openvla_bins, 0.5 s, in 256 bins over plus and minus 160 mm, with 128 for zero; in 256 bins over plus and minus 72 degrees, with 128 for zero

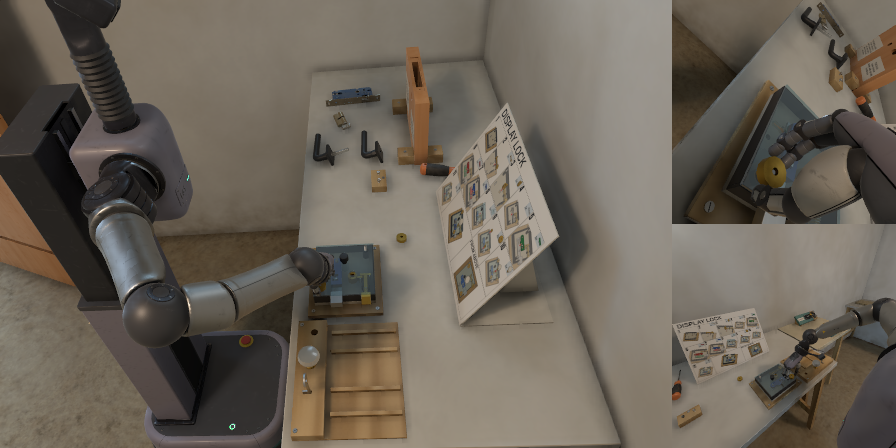R -35 131 1175, 9 71 70, 20 -70 68, 27, tips 13 20 104, 20 60 106, 5 58 105, -8 36 47. Base. Camera 1778, -9 -70 -70

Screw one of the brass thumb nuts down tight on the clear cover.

128 129 128 121 75 74 99 127 129 128 128 127 128 128 128 128 128 126 133 128 128 128
